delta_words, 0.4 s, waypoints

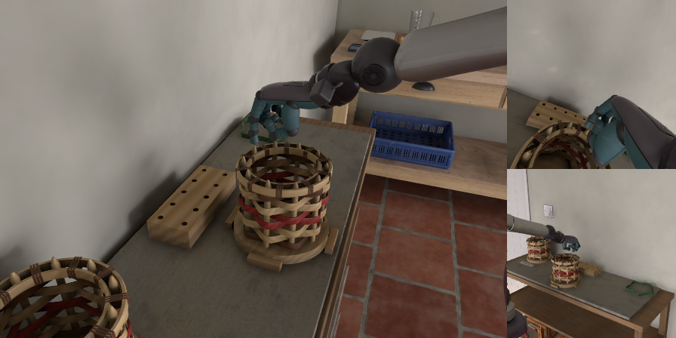R 18 328 642, -32 94 11, -77 -33 54, 0, tips 21 44 80, 21 56 126, 6 44 75, -10 41 102, -22 39 60. Base. Camera 525, 1 52 86, 100 -1 0

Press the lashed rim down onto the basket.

R right 8 up 2 away 7 cw 15t500500500i500500500m501499500r499503508l500500500 B500500500
